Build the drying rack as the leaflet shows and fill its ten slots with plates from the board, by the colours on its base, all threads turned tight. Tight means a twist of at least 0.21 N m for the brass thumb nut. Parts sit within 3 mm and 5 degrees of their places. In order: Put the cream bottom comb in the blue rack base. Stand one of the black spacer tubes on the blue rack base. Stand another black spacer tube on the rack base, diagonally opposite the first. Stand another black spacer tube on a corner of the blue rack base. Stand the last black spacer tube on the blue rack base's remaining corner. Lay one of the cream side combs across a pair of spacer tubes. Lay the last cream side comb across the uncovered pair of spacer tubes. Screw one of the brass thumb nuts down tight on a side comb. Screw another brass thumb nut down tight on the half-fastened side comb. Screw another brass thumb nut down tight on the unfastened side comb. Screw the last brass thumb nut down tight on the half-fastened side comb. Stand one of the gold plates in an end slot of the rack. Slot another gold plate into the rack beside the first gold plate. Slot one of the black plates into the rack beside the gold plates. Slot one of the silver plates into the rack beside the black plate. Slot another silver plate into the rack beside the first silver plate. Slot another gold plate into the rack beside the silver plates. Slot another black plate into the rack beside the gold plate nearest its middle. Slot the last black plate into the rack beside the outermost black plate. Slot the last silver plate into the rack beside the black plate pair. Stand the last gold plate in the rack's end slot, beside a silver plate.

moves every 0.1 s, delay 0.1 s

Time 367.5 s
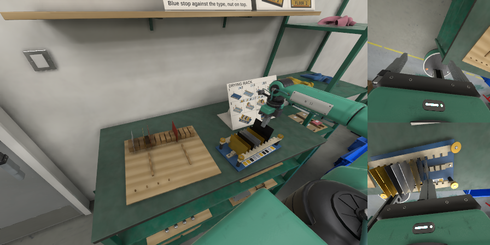C539 R608624394501600500587500549000e643564308 L374595293500600499584500554110e348553205 E468538

hold
hold
hold
R500506498
R500514498
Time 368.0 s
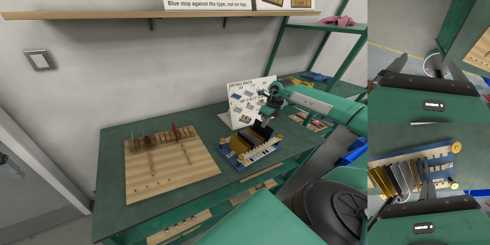C539 R608625394501600500587500549000e643564308 L374595293500600499584500554110e348553206 E468538

R500518499
R499517499
R499514499
R500510498
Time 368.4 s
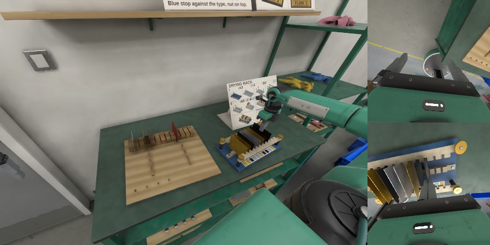C539 R608633394501600500587500549000e642564308 L374595293500600499584500554110e348553205 E468538

R500507498
R500506499
R500503499
hold
